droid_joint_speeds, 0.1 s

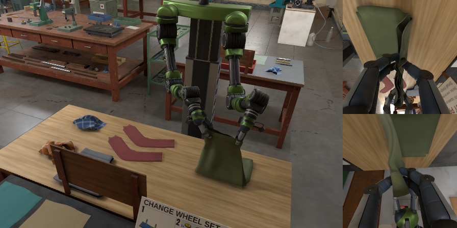R joints -35 36 80 0 -59 -129, 639 254 1035, 6 65 -76, -100 3 -5, 0, tips 0 -9 146, 12 6 147, -12 7 148. L joints 25 31 97 27 -90 166, 638 392 1034, 6 -20 -98, 100 -5 7, 0, tips 0 5 147, 12 -9 148, -12 -10 147. Torso joints 627. Base. Camera 1731 437 1832, -80 -29 -53, -36 93 3

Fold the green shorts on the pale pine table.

[-0.09, -0.34, 0.31, -0.14, 0.23, 0.01, 1.00, 0.000, 0.000, 0.000, 0.000, 0.000, 0.000, 0.000, 0.000, 0.000, 0.08, -0.40, 0.38, 0.10, 0.20, -0.10, 1.00, 0.000, 0.000, 0.000, 0.000, 0.000, 0.000, 0.000, 0.000, 0.000, 0.000, 0.000, 0.000, 0.00]
